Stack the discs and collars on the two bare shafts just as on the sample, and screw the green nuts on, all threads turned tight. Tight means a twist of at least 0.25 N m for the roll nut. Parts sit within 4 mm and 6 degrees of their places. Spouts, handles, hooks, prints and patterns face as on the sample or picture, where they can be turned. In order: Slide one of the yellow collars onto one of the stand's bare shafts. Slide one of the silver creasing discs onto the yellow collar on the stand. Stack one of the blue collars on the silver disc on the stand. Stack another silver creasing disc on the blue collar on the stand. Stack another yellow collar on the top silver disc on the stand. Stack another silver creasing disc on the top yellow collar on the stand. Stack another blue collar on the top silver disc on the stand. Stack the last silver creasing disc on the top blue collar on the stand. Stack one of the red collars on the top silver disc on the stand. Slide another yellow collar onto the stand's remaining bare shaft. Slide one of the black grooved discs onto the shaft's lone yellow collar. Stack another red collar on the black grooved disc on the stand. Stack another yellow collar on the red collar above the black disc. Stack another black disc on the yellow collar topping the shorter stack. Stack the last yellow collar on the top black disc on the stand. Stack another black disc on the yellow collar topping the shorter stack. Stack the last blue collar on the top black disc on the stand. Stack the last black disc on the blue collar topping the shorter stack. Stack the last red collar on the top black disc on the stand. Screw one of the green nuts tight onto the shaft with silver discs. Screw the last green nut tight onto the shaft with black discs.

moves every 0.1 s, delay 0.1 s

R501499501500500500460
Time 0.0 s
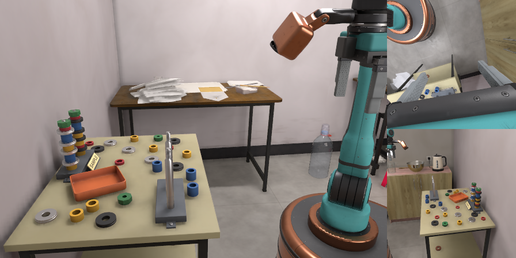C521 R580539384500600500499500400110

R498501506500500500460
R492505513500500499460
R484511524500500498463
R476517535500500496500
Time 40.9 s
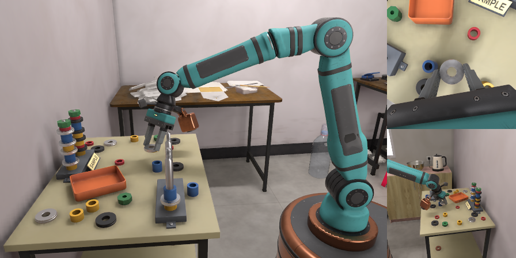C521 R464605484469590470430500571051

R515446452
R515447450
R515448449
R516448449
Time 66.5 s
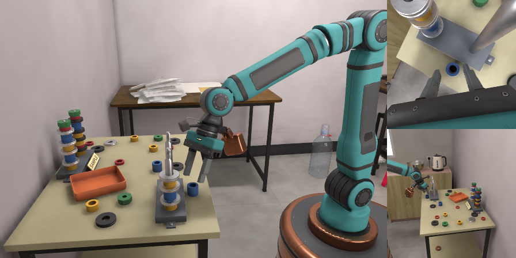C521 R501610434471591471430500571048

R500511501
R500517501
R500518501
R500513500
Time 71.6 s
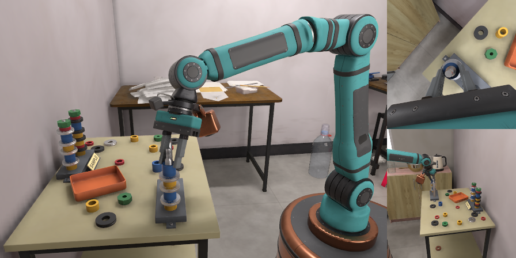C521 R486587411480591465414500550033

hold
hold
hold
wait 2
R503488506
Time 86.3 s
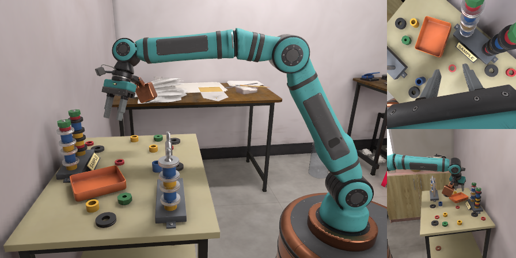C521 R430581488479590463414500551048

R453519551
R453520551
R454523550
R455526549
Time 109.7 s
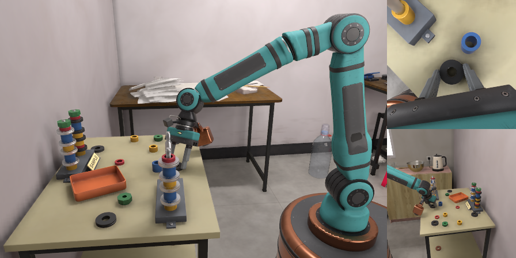C521 R486621474478590462414500551050

R501461497500497500500
R501451494500495500500
R500444490500494500500
R499440484500494500500
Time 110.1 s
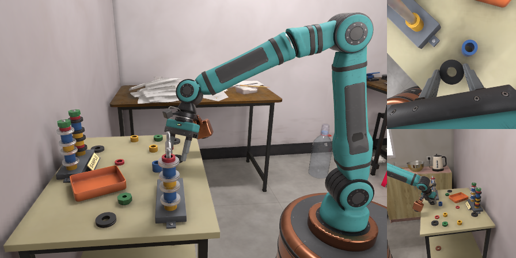C521 R486611474479590462413500549050

R499439478500493500500
R499440472499493500500
R499443467499493500500
R499446463499493500500
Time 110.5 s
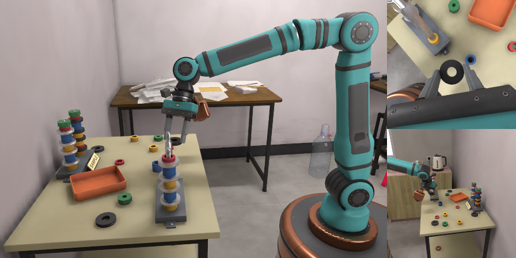C521 R486592467482590461409500542050

R499449459499493500500
R498451456500493500500
R498456455500493500500
R498462455499493501500
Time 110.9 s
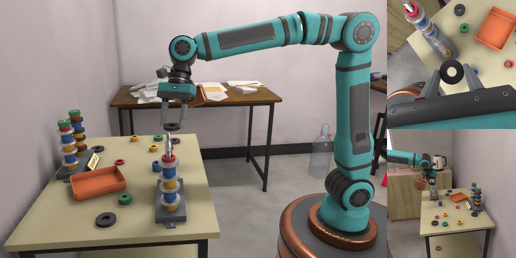C521 R485575455485590459406500535050

R499477459499494501500
R499492466499495501500
R500505477
R500511488
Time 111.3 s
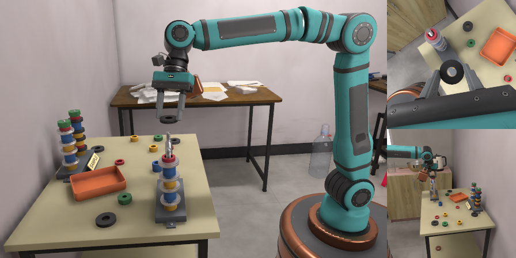C521 R484566441487590458404500528050

hold
R501504499
hold
hold
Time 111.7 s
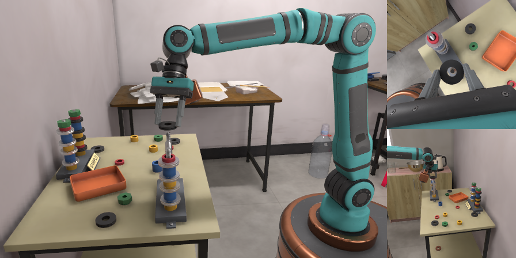C521 R484569438488590458404500527050

R501499501
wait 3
R501498502
hold
hold
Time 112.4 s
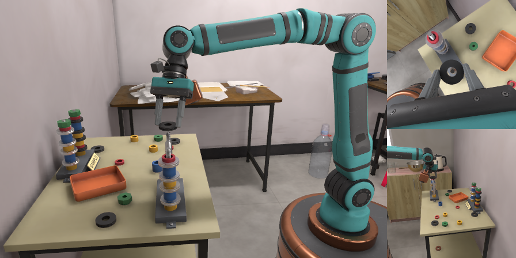C521 R484570438488590458404500527050

hold
hold
R501506500
R501514500
R501521500
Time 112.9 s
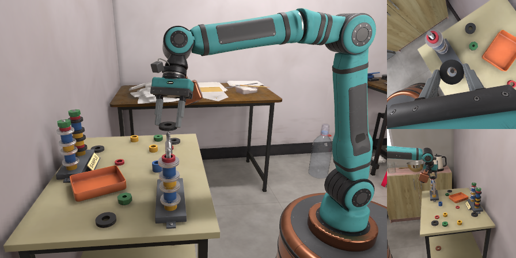C521 R484571438488590458404499527050

R501524500
R501524500
R501526500
R501531501
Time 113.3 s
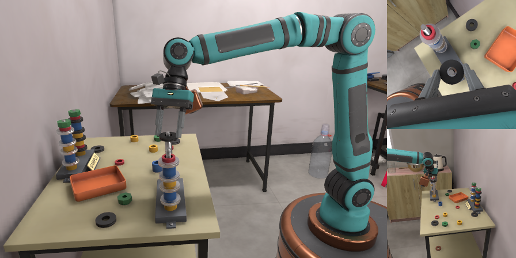C521 R484579438488590458404500527050

R501538501
R501544501
R501548500
R501547500
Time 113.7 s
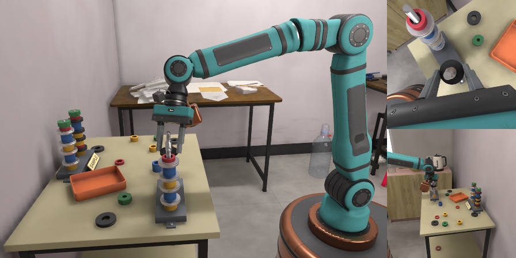C521 R484591438488590458404500527050

R501543501
R501536501
R501528501
R501520501
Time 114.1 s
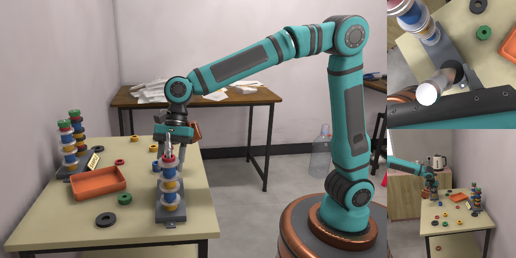C521 R484606438488590458404500527050

R501513500
R501508500
hold
hold
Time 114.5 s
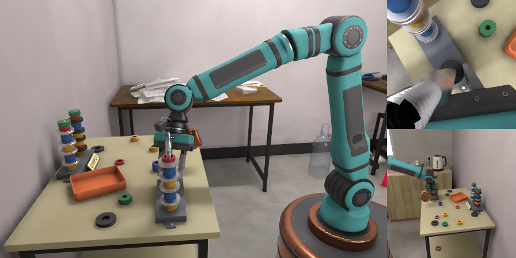C521 R484611438488590458404500527050

R501499501500500500514
R501499501
hold
hold
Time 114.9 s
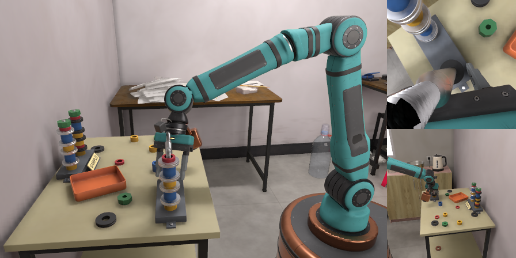C521 R484611438488590458404500527064

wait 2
R500493510
R499488520
R491483535
R481483545500500500484
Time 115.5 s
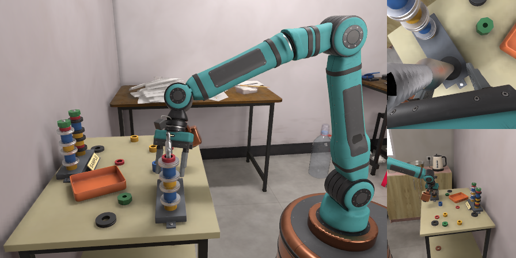C521 R483609441488590458404500527064

R468487551
R459492552501500499500
R452497550
R448500547
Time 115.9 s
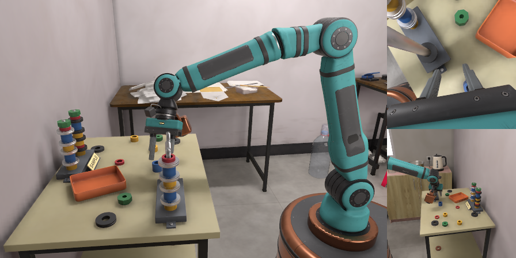C521 R473605457488590458404500527048

R445503544501500500500
R444504541
R444506539
R446507535
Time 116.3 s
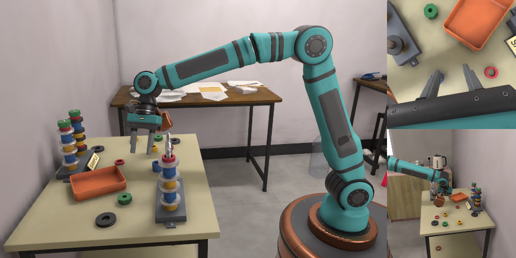C521 R455606472489591459404501526048

R453506531501500501500
R460505525
R471503519
R480502513
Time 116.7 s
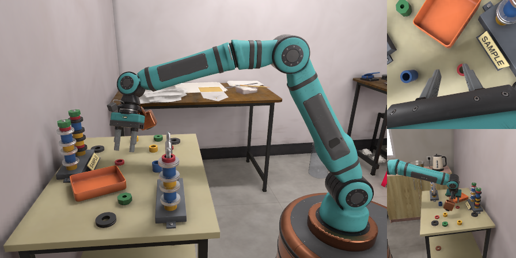C521 R439609482489591460404500526048

R489500507
R494500504
hold
hold
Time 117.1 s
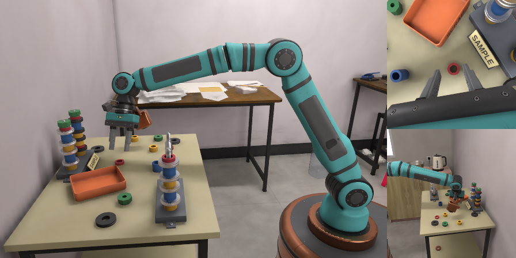C521 R435609484489591460404500526048

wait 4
R501498499
hold
hold
R501508499
R500518498
R500526498
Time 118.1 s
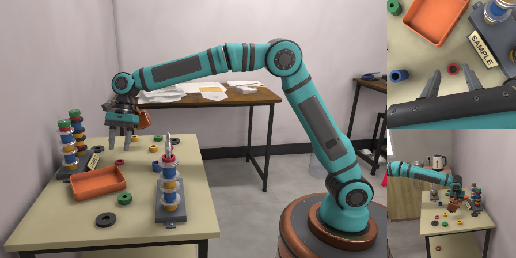C521 R435610484488591460404499527048

R500526499
R501520500
R501514500
R501507500
